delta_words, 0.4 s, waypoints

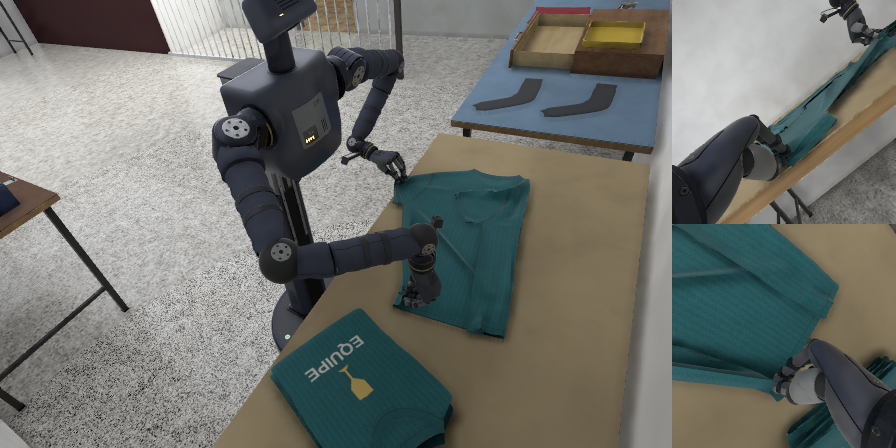R 68 883 704, -53 79 31, 68 62 -40, 0, tips 16 38 126, 22 52 126, 8 51 126, -12 47 122, -28 49 109. L 93 922 1246, 47 78 -42, -57 63 53, 0, tips 6 -49 121, 21 -48 125, 3 -62 132, -11 -42 119, -28 -49 109. Base. Camera 942, -10 66 75, 99 15 0

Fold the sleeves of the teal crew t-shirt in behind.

R left 2 up 1 away 1 tipaway 0t506547471i496473486m497486493r500500500l500500500 L left 14 up 2 away 7 tipleft 1 open 1t514467479i497524487m502529485r500500500l500499500 B500500500
